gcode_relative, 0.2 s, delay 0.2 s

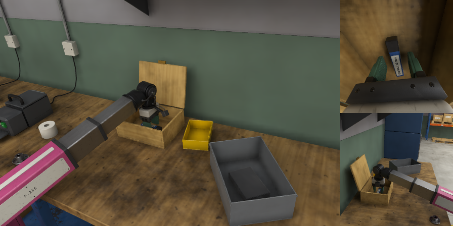R 155 781 38, 1 -1 -100, 0 -100 1, 52. Camera 853 -144 795, -46 72 -52, 87 49 -9

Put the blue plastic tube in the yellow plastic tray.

G91 G1 X0.0 Y0.0 Z0.0 A0.0 B0.0 C0.0 S11.7
